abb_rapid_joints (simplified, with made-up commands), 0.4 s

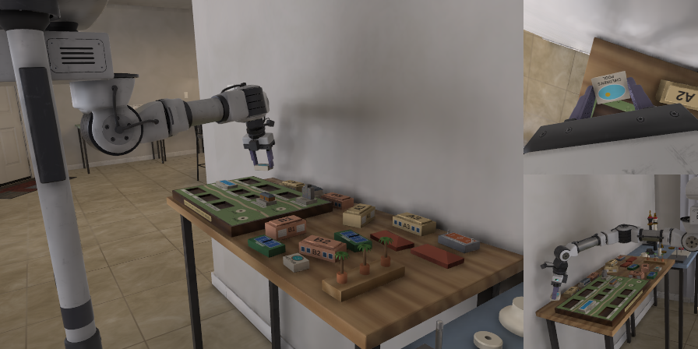R joints -3 95 -99 62 88 -70 36, 840 399 900, 26 15 -95, 51 -86 1, 57. Torso joints 635. Base. Camera 97 -851 1178, 49 84 -21, 86 -51 -5
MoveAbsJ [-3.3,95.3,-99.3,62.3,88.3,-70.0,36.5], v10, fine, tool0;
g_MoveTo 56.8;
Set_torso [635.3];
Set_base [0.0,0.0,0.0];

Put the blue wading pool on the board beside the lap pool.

MoveAbsJ [7.8,93.6,-95.1,75.7,94.1,-68.3,2.0], v150, fine, tool0;
g_MoveTo 47.5;
Set_base [-0.1,-0.1,0.0];
